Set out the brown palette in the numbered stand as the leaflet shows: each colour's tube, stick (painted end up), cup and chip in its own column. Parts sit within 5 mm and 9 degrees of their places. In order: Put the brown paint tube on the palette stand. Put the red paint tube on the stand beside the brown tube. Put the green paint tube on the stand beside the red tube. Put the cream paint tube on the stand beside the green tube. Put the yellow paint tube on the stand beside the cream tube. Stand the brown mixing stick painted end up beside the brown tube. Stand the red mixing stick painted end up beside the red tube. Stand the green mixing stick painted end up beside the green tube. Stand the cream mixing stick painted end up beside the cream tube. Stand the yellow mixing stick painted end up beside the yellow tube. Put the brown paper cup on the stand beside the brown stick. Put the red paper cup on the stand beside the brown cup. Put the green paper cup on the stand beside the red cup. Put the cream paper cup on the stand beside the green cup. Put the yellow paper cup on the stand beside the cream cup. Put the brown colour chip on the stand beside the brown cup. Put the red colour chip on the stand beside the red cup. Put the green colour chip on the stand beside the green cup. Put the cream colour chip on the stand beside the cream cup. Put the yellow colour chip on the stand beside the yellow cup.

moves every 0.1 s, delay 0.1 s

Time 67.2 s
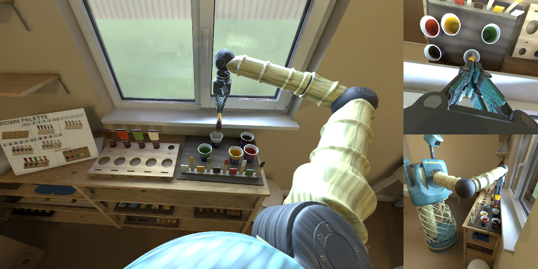C542 R525606427500600500402500520003e629566368 E463542

R479500500500519500500
R477501499500519501500
R473501497500518501500
R469502495500518500500
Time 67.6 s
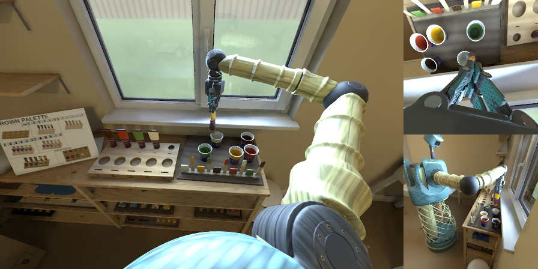C542 R515607426500600500414500550003e623564373 E463542

R465504495500519500500
R464506495501519500500
R464507496501519500500
R465507496500519500500
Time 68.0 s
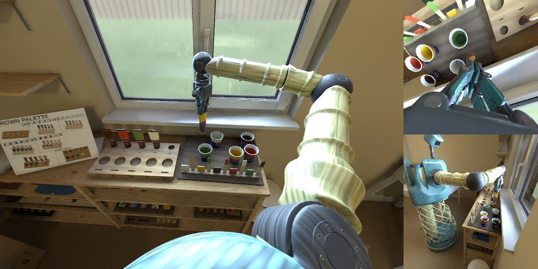C542 R501609425500600500431500573003e614560380 E463542

R467508497500519500500e473498515
R468508497500519501500
R469508496500518501500
R471506496501518500500
